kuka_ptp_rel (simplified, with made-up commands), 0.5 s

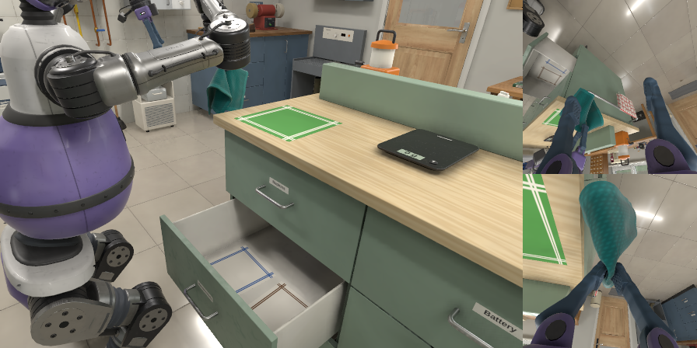R joints 101 9 -78 79 81 -100 71, 547 -9 1008, 30 -1 -95, 4 100 0, 4. L joints 138 58 -108 118 113 -83 30, 423 239 1058, 30 -16 -94, 47 88 0, 100. Torso joints 114. Camera -92 -981 1222, 56 68 -47, 78 -63 3

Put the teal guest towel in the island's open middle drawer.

R: PTP_REL {A1 6.63, A2 4.01, A3 -3.88, A4 19.99, A5 12.81, A6 1.02, A7 20.25}
R: GRIP(0.0)
L: PTP_REL {A1 0.06, A2 -0.08, A3 0.06, A4 -0.21, A5 0.13, A6 -0.13, A7 -0.10}
SET_torso({t1 -1.4})
